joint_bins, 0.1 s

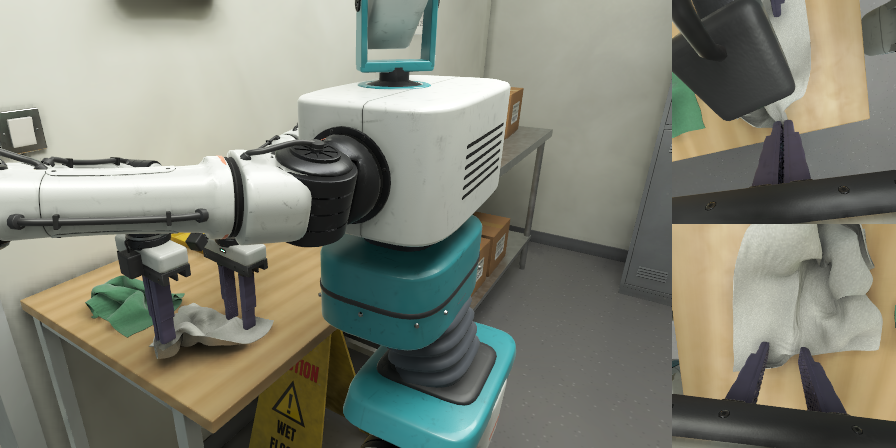R joints 81 2 -99 96 80 -82 13, 349 63 15, 0 0 -100, 99 -14 0, 41. L joints 102 57 -112 126 88 -77 -29, 357 227 73, 0 0 -100, -99 13 0, 2. Torso joints 397. Base. Camera -230 632 536, 49 -78 -38, -85 -53 -1

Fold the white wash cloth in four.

128 128 128 128 128 128 127 81 128 128 128 128 128 128 128 4 128 128 128 128
